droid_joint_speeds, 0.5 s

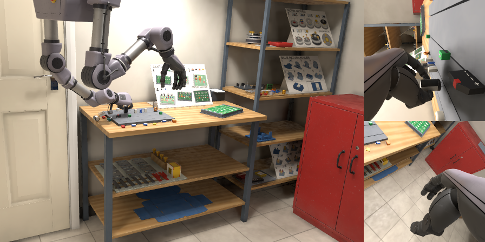R joints -15 3 140 0 -100 0, 313 -287 283, -21 -5 -98, 98 0 -21, 60, tips 15 9 125, 24 84 126, 5 84 125, -14 85 122, -36 84 110. L joints -7 -1 60 -141 -22 88, 464 232 55, 50 65 -56, -85 49 -19, 9, tips 15 -31 124, 22 -65 125, 5 -45 62, -12 -43 55, -28 -40 51. Torso joints 659. Base. Camera -751 -1412 564, 69 67 -27, 71 -70 6

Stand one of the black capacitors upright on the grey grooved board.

[0.00, 0.00, 0.00, 0.00, 0.00, 0.00, 0.37, 0.000, 0.000, 0.000, 0.000, 0.000, 0.000, 0.000, 0.000, 0.000, 0.000, 0.000, 0.000, 0.000, 0.000, 0.000, 0.02, 0.00, -0.03, -0.03, -0.01, 0.03, 1.00, 0.000, 0.000, 0.000, 0.000, 0.000, 0.000, 0.000, 0.000, 0.000, 0.000, 0.000, 0.000, 0.000, 0.000, 0.000, 0.000, 0.000, 0.000, 0.000]
